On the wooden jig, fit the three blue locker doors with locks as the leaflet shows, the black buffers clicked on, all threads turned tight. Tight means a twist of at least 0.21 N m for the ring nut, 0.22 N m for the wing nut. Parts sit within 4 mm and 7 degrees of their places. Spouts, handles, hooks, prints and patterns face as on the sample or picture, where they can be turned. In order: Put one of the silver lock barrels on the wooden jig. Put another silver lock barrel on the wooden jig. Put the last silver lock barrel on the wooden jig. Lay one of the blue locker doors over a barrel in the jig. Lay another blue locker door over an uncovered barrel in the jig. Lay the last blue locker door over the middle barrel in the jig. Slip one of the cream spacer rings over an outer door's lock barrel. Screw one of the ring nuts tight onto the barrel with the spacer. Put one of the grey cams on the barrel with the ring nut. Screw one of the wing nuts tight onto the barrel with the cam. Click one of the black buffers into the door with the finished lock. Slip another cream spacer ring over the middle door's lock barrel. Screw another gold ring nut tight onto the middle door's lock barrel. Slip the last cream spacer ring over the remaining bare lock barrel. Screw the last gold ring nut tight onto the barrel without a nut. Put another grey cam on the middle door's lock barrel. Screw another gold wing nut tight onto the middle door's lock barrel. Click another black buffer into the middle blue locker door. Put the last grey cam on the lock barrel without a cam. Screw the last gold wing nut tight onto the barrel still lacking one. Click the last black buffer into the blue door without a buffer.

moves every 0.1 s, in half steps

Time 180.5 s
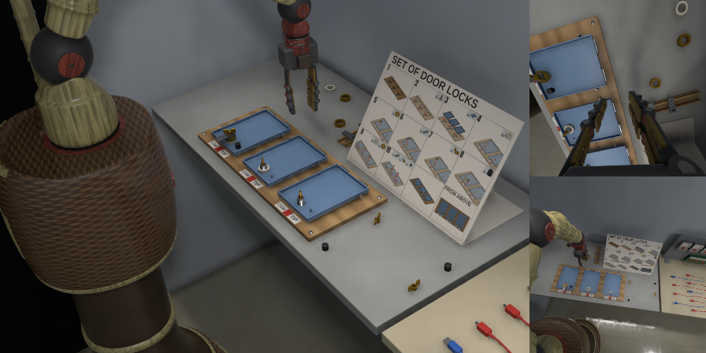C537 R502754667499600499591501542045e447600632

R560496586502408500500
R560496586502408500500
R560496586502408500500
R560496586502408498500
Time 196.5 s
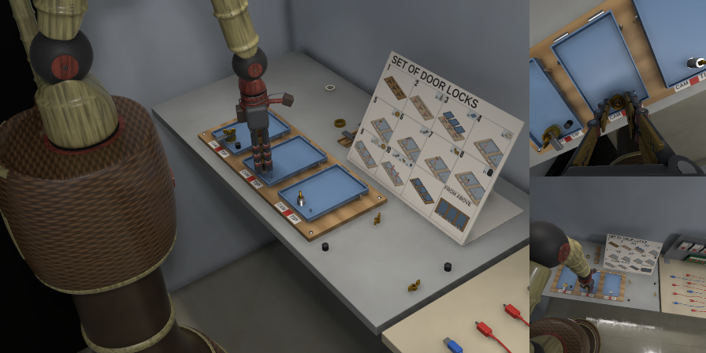C537 R472768625499600500513500401029e444598614

hold
R500496498500508500500
R500496498502546500500
R500496498502588500500
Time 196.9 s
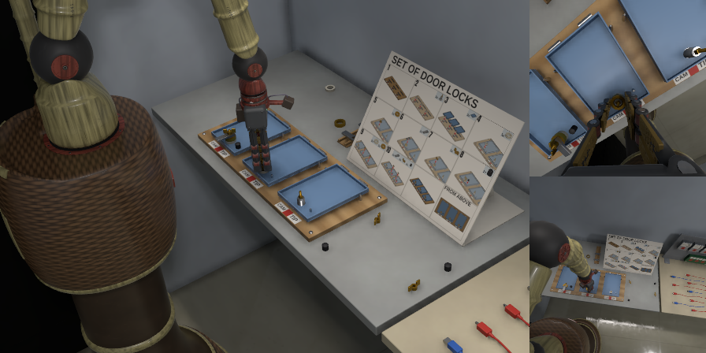C537 R472768625499600500491500400029e444598614

R500496498500610500500
R500498498500616500500
R500498498500616500500
R498496496500616500500
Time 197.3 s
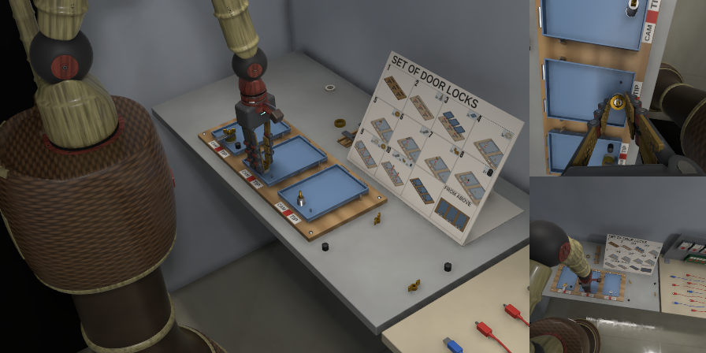C537 R472768625500600500420500440029e445598614

R498496496500616500500
R498498496500616500500
R498498496500616500500
R498498496500616500500
